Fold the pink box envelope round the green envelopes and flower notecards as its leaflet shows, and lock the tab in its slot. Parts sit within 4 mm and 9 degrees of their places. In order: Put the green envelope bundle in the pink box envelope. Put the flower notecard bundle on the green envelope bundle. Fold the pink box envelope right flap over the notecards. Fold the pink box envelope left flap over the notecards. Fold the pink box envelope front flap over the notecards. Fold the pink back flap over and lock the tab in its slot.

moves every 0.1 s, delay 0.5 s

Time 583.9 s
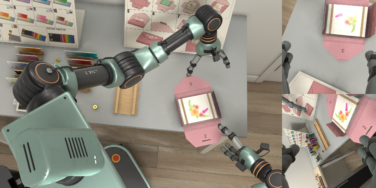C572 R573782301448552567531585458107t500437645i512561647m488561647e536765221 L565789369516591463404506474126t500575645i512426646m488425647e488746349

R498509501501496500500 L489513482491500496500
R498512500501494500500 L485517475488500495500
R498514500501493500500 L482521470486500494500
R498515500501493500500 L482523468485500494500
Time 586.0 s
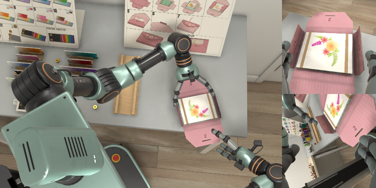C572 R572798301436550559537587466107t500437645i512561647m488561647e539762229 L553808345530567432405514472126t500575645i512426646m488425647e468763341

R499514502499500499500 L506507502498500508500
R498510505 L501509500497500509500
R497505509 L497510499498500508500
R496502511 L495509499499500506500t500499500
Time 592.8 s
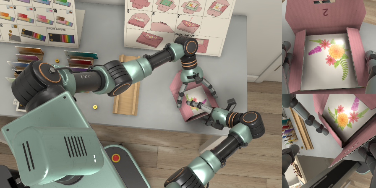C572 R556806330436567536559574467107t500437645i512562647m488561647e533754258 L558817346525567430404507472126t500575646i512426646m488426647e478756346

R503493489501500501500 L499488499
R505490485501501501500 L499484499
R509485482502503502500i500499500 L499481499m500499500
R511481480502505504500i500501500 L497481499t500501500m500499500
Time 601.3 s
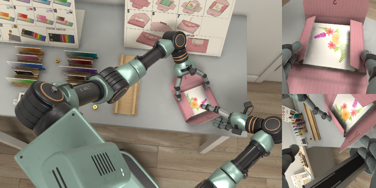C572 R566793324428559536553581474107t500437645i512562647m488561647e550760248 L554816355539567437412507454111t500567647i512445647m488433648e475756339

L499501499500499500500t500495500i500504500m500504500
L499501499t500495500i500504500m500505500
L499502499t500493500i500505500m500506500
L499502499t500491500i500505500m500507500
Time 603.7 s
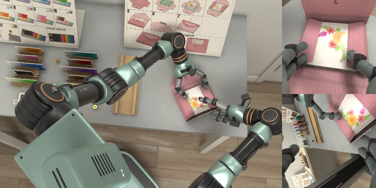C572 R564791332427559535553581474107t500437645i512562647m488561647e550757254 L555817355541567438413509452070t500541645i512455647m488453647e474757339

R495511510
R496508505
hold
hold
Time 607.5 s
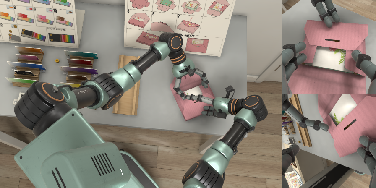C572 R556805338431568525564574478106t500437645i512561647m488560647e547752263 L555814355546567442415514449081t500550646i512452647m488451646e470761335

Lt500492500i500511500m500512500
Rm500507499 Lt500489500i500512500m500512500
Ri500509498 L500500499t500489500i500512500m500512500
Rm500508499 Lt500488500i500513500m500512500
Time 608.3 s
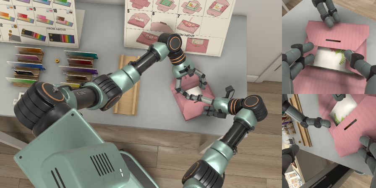C572 R556805338431568525564574478106t500437645i512561646m488561647e547752263 L555813355547568443416515448048t500534646i512468647m488469647e469762335

Lt500502502i500499501m500499501
Lt500493498i500506498m500506499
Lt500504502i500497501m500497501
Rm500508498
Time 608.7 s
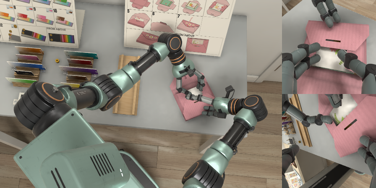C572 R556805338431568525564574478107t500437645i512561647m488561647e547752263 L555813355547568443416515448024t500521644i512479646m488479646e469762335

L500503499
L500508499m500498501
Rm500509498 L500510499t500501500
L500508500t500505500i500495500m500496500
L500504500t500513500i500487500m500488500
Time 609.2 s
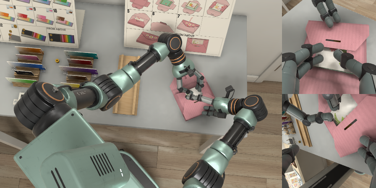C572 R556805338431568525564574478107t500437645i512561647m488561647e547752263 L555813355547568443416515448019t500518644i512482646m488482646e469762335

Lt500520500i500480500m500480500
Ri500509499 Lt500518500i500483500m500483500
Lt500516500m500483500
Lt500513500m500484500
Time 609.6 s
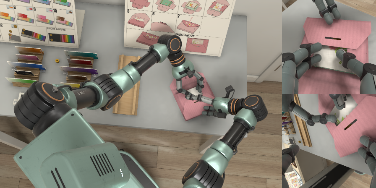C572 R556805338431568525564574478107t500437645i512561646m488561647e547752263 L555817354547567443416514448025t500521645i512480646m488479647e470761335

Lt500511500
Lm500492499
Lt500507500m500496500
Ri500509497 Lt500503500
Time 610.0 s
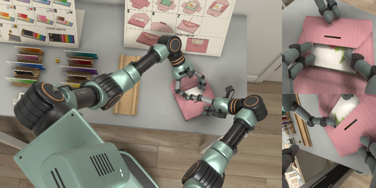C572 R556805338431568525564574478107t500437645i512562647m488562647e547752263 L555817354547567443416514448057t500537645i512461647m488467646e470761335

Lt500494500i500504500m500506501
Lt500486499i500509499m500513500
Lt500480497i500514498m500518499
Lt500488498i500508499
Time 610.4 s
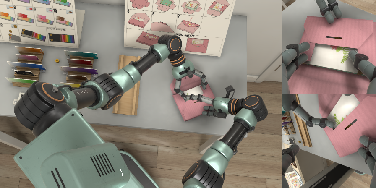C572 R556805338431568525564574478107t500437645i512561647m488562647e547752263 L555817355547567443416515448072t500544645i512458646m488453646e470761335

Lt500511501i500491501m500495500
L500497499499500501500m500490501
Ri500508498 L500493499499500502500t500509502i500495501m500494501
L500492499499500502500t500488500i500512500m500511500
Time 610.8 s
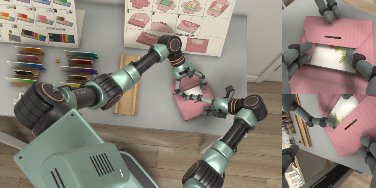C572 R556805338431568525564574478107t500437645i512562647m488562647e547752263 L555817355547568443416514448057t500535645i512464646m488459647e470761335

Lt500488500i500512500m500512500
L500498499t500488500i500512500m500512500
Lt500495500i500505500
Lt500495500i500505500m500505500
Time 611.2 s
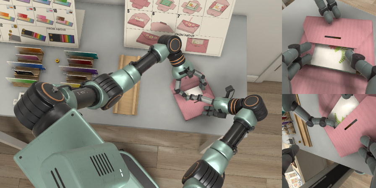C572 R556805338431568525564574478107t500437645i512562647m488562647e547752263 L555817355546567442416514448061t500538645i512460647m488460647e470761335

Ri500507498 Li500505500m500505500
Lt500487495i500510497m500510497
Lt500499500i500502500m500503500
hold
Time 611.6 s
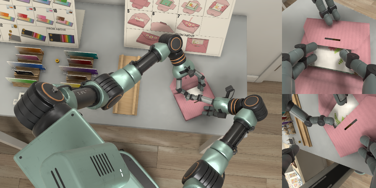C572 R556805338431568525564574478107t500437645i512562647m488562647e547752263 L555815354545568442415512448037t500526646i512473647m488472647e471761335

hold
L500503499
L500507499t500502500m500499500
L500507499t500510500i500491500m500491500
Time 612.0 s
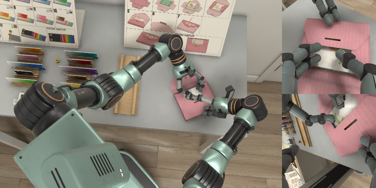C572 R556805338431568525564574478107t500437645i512562646m488562647e547752263 L555815354545568442415512448020t500518643i512481645m488480645e471761335

Lt500518500i500483500m500482500
Lt500519500i500480500m500478500
L499501499t500513500m500480499
Rm500508497 Lt500509500m500483499
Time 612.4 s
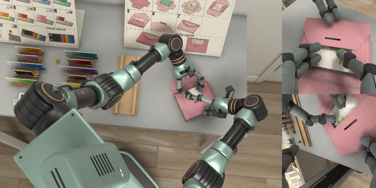C572 R556805338431568525564574478107t500437645i512562646m488562647e547752263 L555816354545568442415512448026t500522645i512478647m488479647e471761335

Ri500506499 Lt500508500m500485499
Lt500508500i500499500
Rm500508498 Lt500508500
Lt500508500m500493500
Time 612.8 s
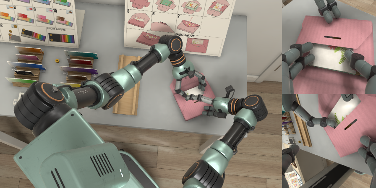C572 R556805338431568525564574478107t500437645i512562646m488562647e547752263 L555817354545568442415512448058t500538645i512461647m488464646e471760336

Rm500507499 Lm500495500
Lm500497501
L499501499t500506501m500498501
Rm500507499 Lm500499501
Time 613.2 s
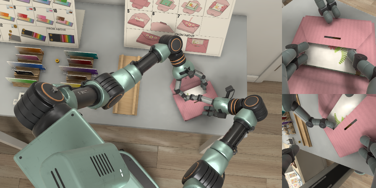C572 R556805338431568525564574478108t500437645i512562646m488562646e547752263 L555817354545568442415512448070t500542645i512457647m488453646e471760336

Ri500506499 Lt500503500i500501500m500498500
L499500499t500494500i500505500m500504500
Rm500507499 L499498499t500485498i500511499m500511499
L499493499t500480497i500514498m500515499
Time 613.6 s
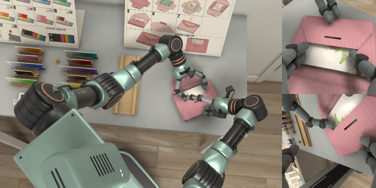C572 R556805338431568525564574478107t500437645i512562646m488562646e547752263 L555817354545568442415512448073t500544645i512457647m488452646e471760336

Ri500506499 L500487500t500505500i500495500m500501500
Rm500507499 L499484501499498500500t500515502i500487501m500492501
L498483504498496502500t500517502i500486501m500489501
L495484508496493504500t500508500
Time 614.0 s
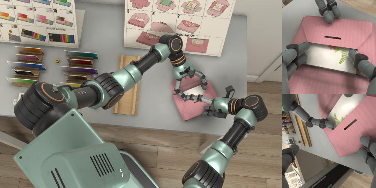C572 R556805338431568525564574478107t500437645i512562647m488562646e547752263 L555817354545568442415512448068t500542646i512460647m488455647e471760336

Rm500507499 L494485512494490506500
L492488515492488507500
L491488517491486508500t500501500
Rm500507499 L491488517491485509500
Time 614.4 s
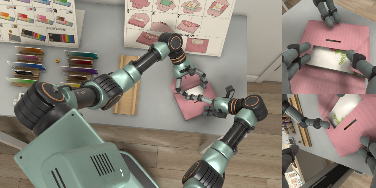C572 R557805338431568525564574478107t500437645i512561647m488562646e547752263 L555813355546568442416511446068t500543646i512458647m488457647e470761335

L490488518491485509500
L491488518491485509500
L491488518491485509500
L491488518491485509500
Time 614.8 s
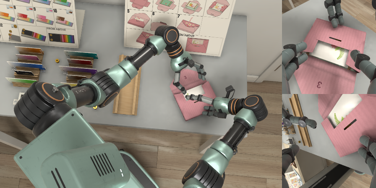C572 R557805338431568525564574478107t500437645i512561647m488562647e547752263 L552807360548567443425499434077t500548646i512453647m488453647e467761337

L491488518491485509500
L491488518491485509500
L491488517491485508500
L492489516491485509500
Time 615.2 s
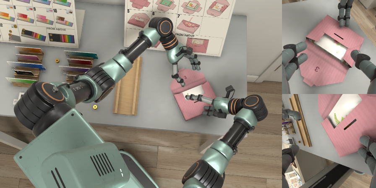C572 R557805338431568525564573478107t500437645i512562647m488562647e547752263 L548802368552566446442481421078t500548646i512453647m488453647e463761342

L495492513492485509500
L498496510492485509500
Ri500506498 L501501505491485509500
L504504502491485509500
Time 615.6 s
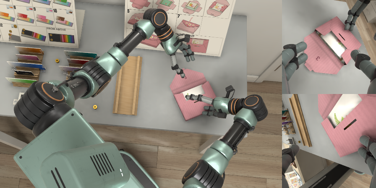C572 R557805338431568525564573478107t500437645i512562647m488562647e547752263 L545798376555566449463464414078t500548646i512453647m488453647e460759346

L506505501491484509500
L506506500491484509500
L505506500491485509500
L505505501492485509500
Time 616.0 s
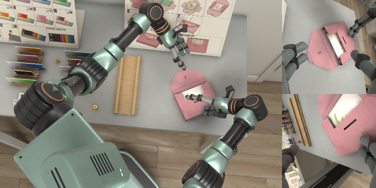C572 R557805338431568525564573478107t500437645i512562647m488562647e547752263 L543795381557567452487450414078t500548646i512453647m488453647e457758349

L505505501492485509500
L506505501492485509500
Ri500505499 L506505501491485509500
L506505501491485508500
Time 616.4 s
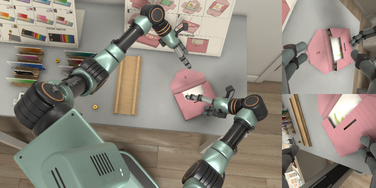C572 R557805338431568525564573478107t500437645i512562646m488561647e547752263 L545798382558568456513439422078t500548646i512453647m488453647e458758348

Rm500508498 L505506501491485508500
L505507501492486509500
L505509500493488508500
L504512499495490506500
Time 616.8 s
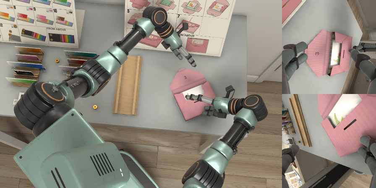C572 R557805338431568525564573478107t500437645i512562646m488561647e547752263 L548800383558571460537434435078t500548646i512453647m488453647e460759347

L502518499497494503500
Ri500505500 L501520499499497501500
L501519498
Ri500504500 L500514498
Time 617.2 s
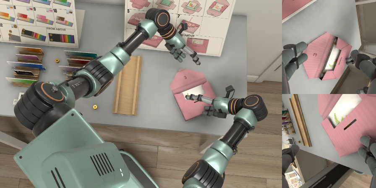C572 R557805338431568525564573478107t500437645i512562646m488561647e547752263 L550803384557573463556432453078t500548646i512453647m488453647e462758346

L500509499
L500504499
L500502499
Ri500504499
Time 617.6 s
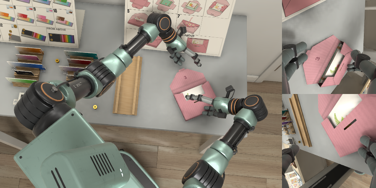C572 R557805338431568525564573478107t500437645i512562647m488561647e547752263 L551811383557574464563433461078t500548646i512453647m488453647e464758346

Lm500498500
hold
L501501497i500498500
L502501496m500497500
L502501494
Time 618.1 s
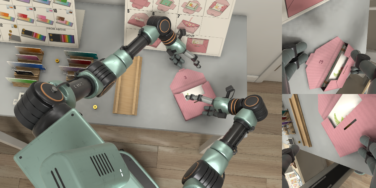C572 R557805338431568525564573478107t500437645i512562647m488562647e547752263 L551814383557574465563433460077t500548646i512454647m488454647e465758346

L502501494i500497500m500496500
L501501494
Rm500508497 L501501495m500496499
L500500495
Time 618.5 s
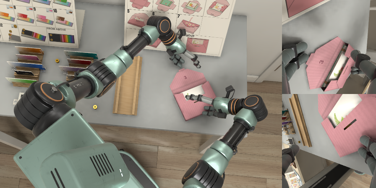C572 R557805338431568525564573478107t500437645i512562647m488562647e547752263 L551814383557574465563433460077t500548646i512454647m488455647e465758345

L500499496
Ri500504499m500507498 L500498497m500497500
Rm500507499 L500497497
L500496497
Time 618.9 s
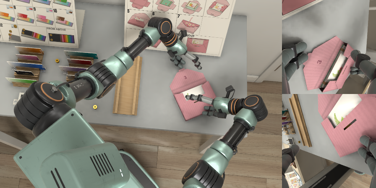C572 R557805338431568525564573478107t500437645i512562647m488561647e547752263 L552814382557574465563433460078t500548646i512453646m488454647e465758344

L500495498i500501500m500500501
L500495498m500502501
hold
Rm500507499 Lm500504501
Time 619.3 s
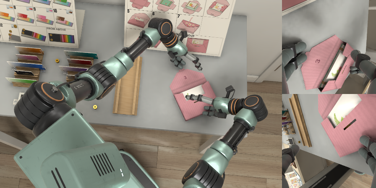C572 R557805338431568525564573478107t500437645i512561647m488562646e547752263 L552814381557574465563433460079t500548646i512452647m488451646e465759344

Lm500505500
Lm500505500
L500498499m500506500
Rm500506500 L500496499499500500500m500506500
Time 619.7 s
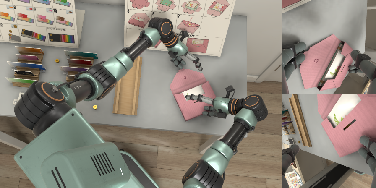C572 R557805338431568525564573478107t500437645i512561646m488562646e547752263 L552812380557574465562433460081t500548646i512452647m488449646e465759343

L501494498m500506500
L501492497m500506500
L502488496500500500500
L503482494m500506500
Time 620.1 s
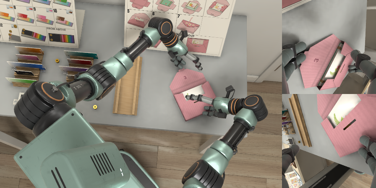C572 R557805338431568525564573478107t500437645i512561646m488562646e547752263 L552812381557574465563433460080t500548646i512452647m488450647e464759343

L504478492
L505477489m500506501
L506478487m500506501
L507479485
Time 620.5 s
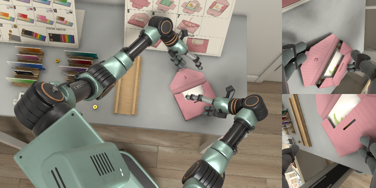C572 R557805338431568525564573478107t500437645i512562646m488562647e547752263 L552810380557574464563433460079t500548646i512452647m488451646e464759343

L508480482m500505500
L509483480
L509486479m500503500
L509488479m500501500
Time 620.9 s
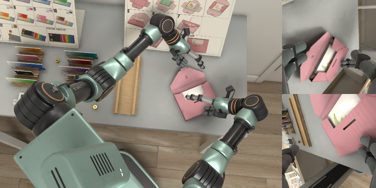C572 R557805338431568524564573478107t500437645i512562646m488562647e547752263 L553802378556575464563433460079t500548646i512452647m488453646e464760342

Rm500507498 L507488483
Ri500503500 L503486491m500500499
L500487498499499500500t500506500i500495500m500493500
L497493503498497499500m500491500
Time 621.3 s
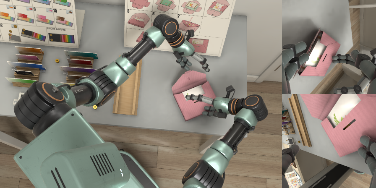C572 R557805338431568525564573478107t500437645i512562646m488561647e547752263 L556795371556575464563433460077t500548646i512452647m488456647e465762338

L496500505496494497500m500492500
L494504508493489495500i500498500
L493505510492486494500
L492506511491484494500
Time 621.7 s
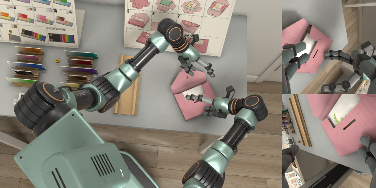C572 R557805337431568525564573478107t500437645i512562646m488561647e547752263 L559790365557574464563433460077t500548646i512452647m488457647e468763333

L492506511490484494500
L492506511490484493500
L492506511491484493500
L491507510491483493500
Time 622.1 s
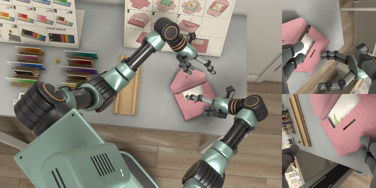C572 R557805337431568525564573478107t500437645i512562647m488561647e547752263 L557789367562570466563429469089t500554646i512448647m488448647e464764334

L492506510490484493500
L492506510490483494500
L493506511491483494500
L493506510491483493500
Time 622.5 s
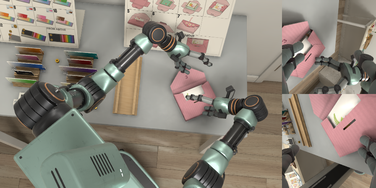C572 R557805338431568525564573478107t500437645i512562647m488561647e547752263 L555791372575560472561421494090t500554646i512447647m488447647e454767334

L493506510491484493500
L493505509491485494500
L494505508492487495500
L496503506494490496500
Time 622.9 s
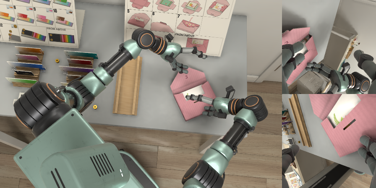C572 R557805338431568525564573478107t500437645i512562647m488561647e547752263 L552794376585550483552417519090t500554646i512447647m488447647e444769332

L497502504497494497500
Ri500503499 L499500501499497499500
hold
L500499499500500500500
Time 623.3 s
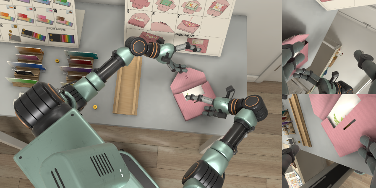C572 R557805338431568525564573478107t500437645i512562647m488561647e547752263 L549796381591541498538417540090t500554646i512447647m488447647e438771328

hold
hold
L500501500
Ri500502500 L499504502499500499500
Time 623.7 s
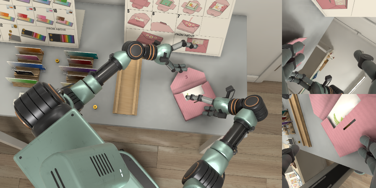C572 R557805338431568525564573478107t500437645i512562647m488561647e547752263 L548797383593537505530418548090t500554646i512447647m488447647e436771326

L498507504498500499500
L497509506497500499500
L497510506497500499500
L497510506497500499500
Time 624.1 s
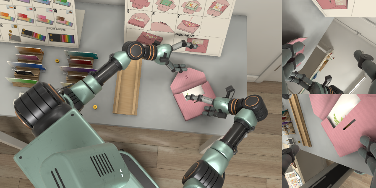C572 R557805338431568525564573478107t500437645i512562646m488561646e547752263 L548797383593537505530418548090t500554646i512447647m488447647e436771326

L498508505498500499500
L499505503
L500504498499500500500
L502504494
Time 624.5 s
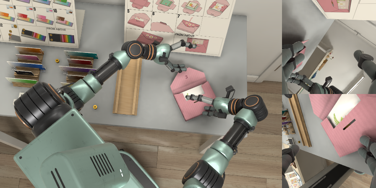C572 R557805338431568525564573478107t500437645i512562646m488561647e547752263 L547800385593536503529419550090t500554646i512447647m488447647e436771327

L503504491501500501500
L503503491504500502500
Rm500508498 L502501493508500503500
L502499494512500504500
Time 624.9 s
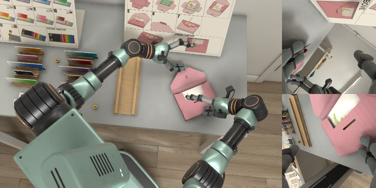C572 R557805338431568525564573478107t500437645i512562646m488561647e547752263 L546803387594535502528420553090t500554646i512447647m488447647e436770329

L502497495514500505500
L502498495513500506500m500499500
L501502497510500505500
Ri500503501m500508499 L500507500506500502500
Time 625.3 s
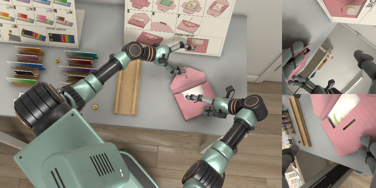C572 R557805338431568525564573478107t500437645i512562646m488561647e547752263 L547805384593536503529419552090t500554646i512447647m488447647e437771327

L499510502501500500500m500498500
L499511503498500499500i500502500m500497500
L499508499503500501500
Ri500502499 L499504494510500504500i500503500m500496500
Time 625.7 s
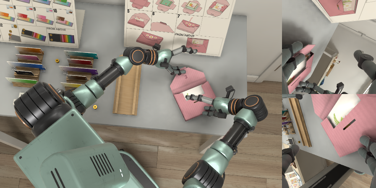C572 R557805338431568525564573478107t500437645i512561646m488561646e547752263 L548805383591541510535414537090t500554646i512446647m488448647e437772323

Rm500508498 L501501490515500506500m500495500
Ri500503499 L502501490515500507500i500504500m500494499
L502501491512500506500m500493499
L502499492509500504500m500492499
